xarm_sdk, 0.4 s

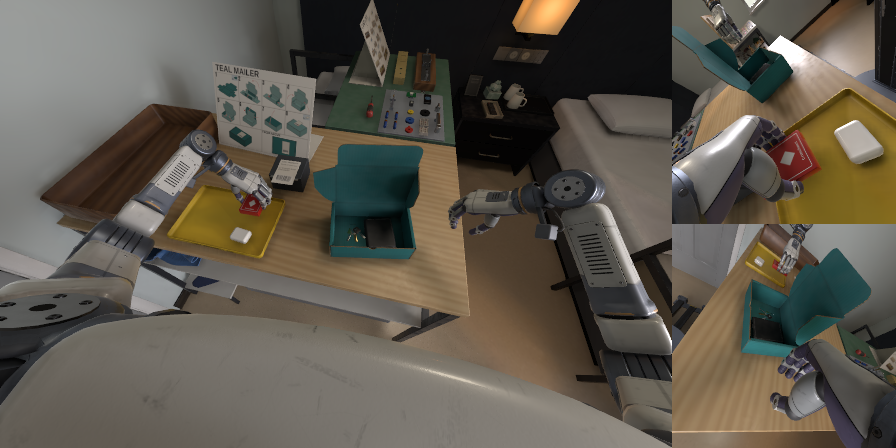R 499 -256 1027, -1 0 -100, 34 94 0, 31, tips 15 24 124, 21 70 125, 4 70 126, -12 70 122, -27 72 109. L 523 373 942, 0 0 -100, 3 100 0, 61, tips 16 -7 125, 21 -82 125, 4 -83 125, -12 -83 121, -28 -90 109. Base. Head 11 57. Camera 119 14 1542, 53 11 -84, 20 -98 0
right.set_servo_cartesian([498.6, -256.4, 1027.5, -179.7, -0.6, 159.9])
right.set_gripper_position(271)
right.move_thumb(14.8, 24.1, 123.9)
right.move_index(21.0, 69.5, 125.4)
right.move_middle(4.0, 70.0, 125.5)
right.move_ring(-12.4, 70.3, 121.6)
right.move_little(-27.0, 72.3, 109.3)
left.set_servo_cartesian([523.0, 373.5, 941.9, 179.8, -0.1, 178.6])
left.set_gripper_position(537)
left.move_thumb(16.0, -6.8, 124.6)
left.move_index(21.0, -82.5, 125.2)
left.move_middle(3.7, -82.6, 125.2)
left.move_ring(-12.5, -82.5, 121.3)
left.move_little(-27.8, -89.8, 109.0)
base.move(0.0, 0.0, 0.0)
head.move(11.4, 57.4)

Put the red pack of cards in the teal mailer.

right.set_servo_cartesian([498.5, -256.3, 1027.6, -179.8, -0.6, 159.9])
right.set_gripper_position(273)
right.move_thumb(14.9, 23.8, 124.0)
right.move_middle(4.0, 69.3, 124.8)
right.move_ring(-12.5, 70.8, 121.7)
right.move_little(-27.0, 72.1, 109.3)
left.set_servo_cartesian([493.1, 298.7, 987.0, 179.6, 0.0, 181.8])
left.set_gripper_position(406)
left.move_thumb(15.9, -29.8, 122.6)
left.move_index(20.8, -69.9, 124.2)
left.move_middle(3.9, -75.2, 124.1)
left.move_ring(-12.2, -79.3, 121.8)
left.move_little(-27.5, -90.0, 108.9)
base.move(0.0, -0.1, 0.0)
